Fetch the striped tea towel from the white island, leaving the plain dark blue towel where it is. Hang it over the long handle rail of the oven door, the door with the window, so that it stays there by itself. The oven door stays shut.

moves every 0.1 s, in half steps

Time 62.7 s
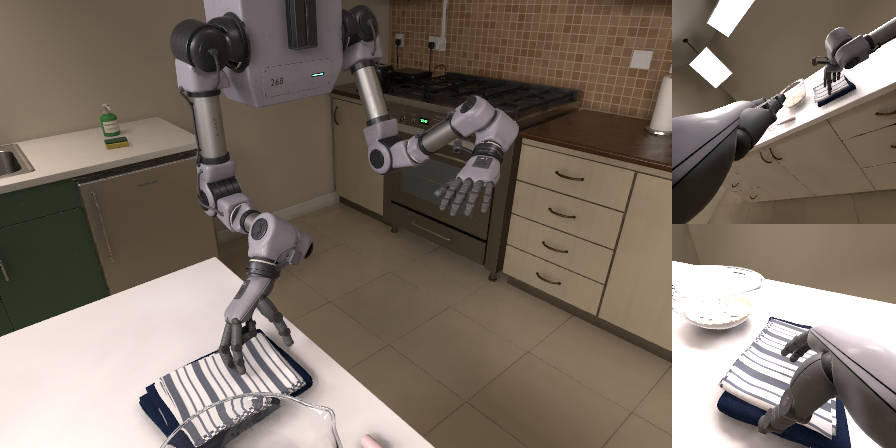C527 R463649416531588464422502438089t515495624i525599625m505599625r489540567l473537560e426614519 L565613478483594471549534580030t556396574i530357597m505347602r480356597l456381589e534606561

hold
hold
R502500501
R502504501498502499500
R502508501
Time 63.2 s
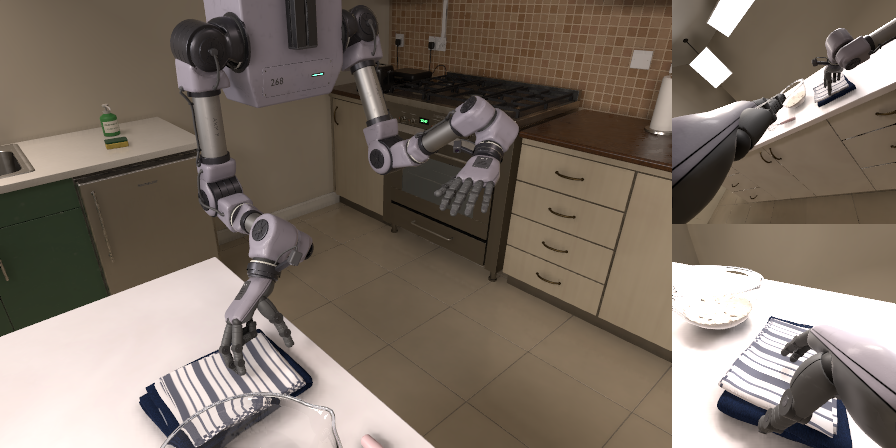C527 R464649416531588463421502438089t515495624i525599625m505599625r489540567l473537560e426614519 L565613478483594471549534580030t556396574i530357597m505347602r480356597l456381589e534606561

R500510500
R500510500
R500508500
R500508500
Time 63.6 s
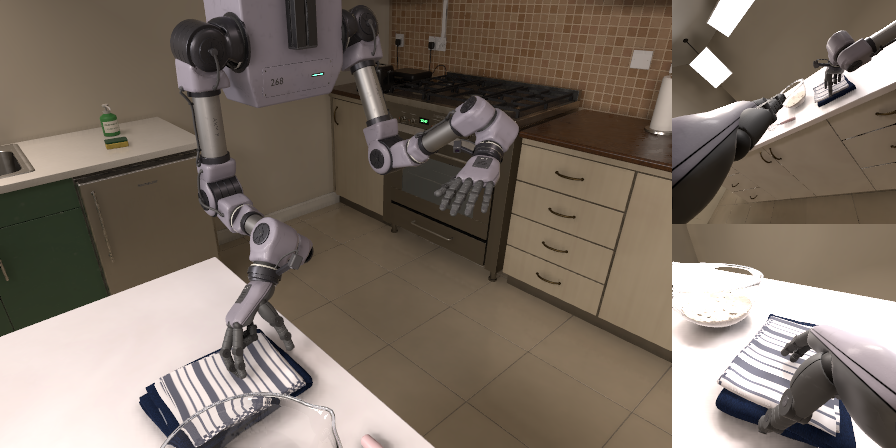C527 R464651416531588463421502438089t515495624i525599625m505599625r489540567l473537560e426614520 L565613478483594471549534580030t556396574i530357597m505347602r480356597l456381589e534606561

R500510500
R500510500
R500510500
R500510500m500501500
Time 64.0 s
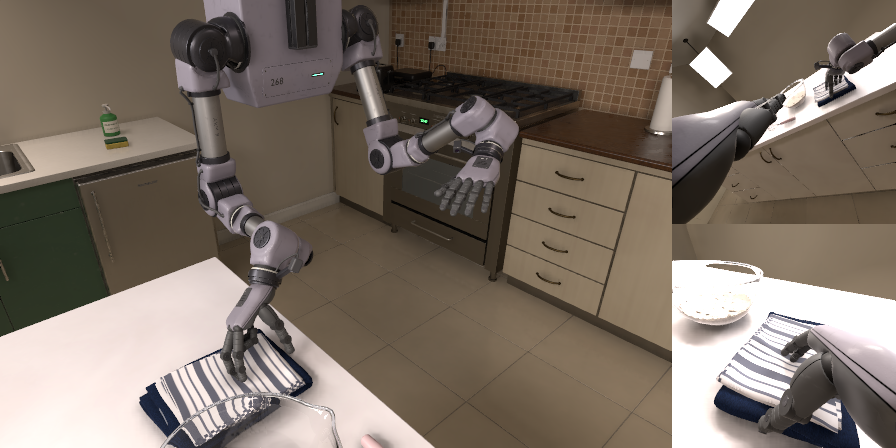C527 R464653416531588463421502438089t515495624i525599625m505599625r489540567l473537560e426614520 L565613478483594471549534580030t556396574i530357597m505347602r480356597l456381589e534606561

R499510502
R500498500
hold
R500500500
